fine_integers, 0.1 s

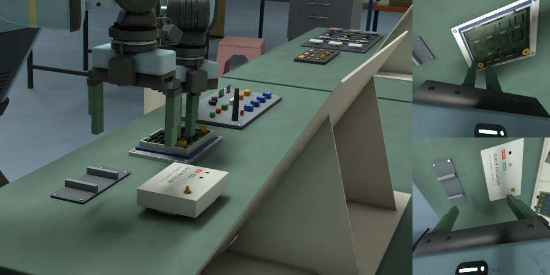R 610 -268 114, 1 0 -100, 100 5 1, 109. L 578 -42 54, 0 0 -100, 48 88 -1, 21. Base. Camera 1104 -1095 412, -39 87 -30, 90 43 5
61005,-26788,11417,21604,22715,116,10937,57800,-4196,5415,-7719,-30435,75,2069,0,0,0

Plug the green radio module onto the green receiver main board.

61023,-26775,11417,21602,22714,116,10937,57467,-2832,7415,-6786,-30658,75,1469,-16,16,-2
